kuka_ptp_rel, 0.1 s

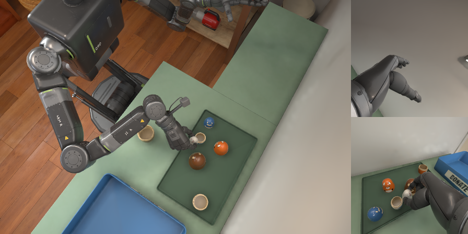R joints 69 41 -63 111 29 -90 115, 579 -165 104, 38 36 -85, 69 -73 0, 11, tips 17 30 124, 16 65 125, 7 45 62, -10 42 56, -22 42 51. L joints 42 21 -8 130 -2 -58 105, 544 210 408, 79 -59 17, -53 -80 -28, 96, tips 15 12 123, 21 -106 124, 4 -106 125, -13 -107 122, -28 -104 102. Torso joints 240. Base. Camera 620 -380 986, -16 28 -95, 87 49 0

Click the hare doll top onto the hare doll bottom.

R: PTP_REL {A1 -0.02, A2 -0.16, A3 -0.06, A4 -0.18, A5 -0.10, A6 0.05, A7 0.01}
R: GRIP(0.0)
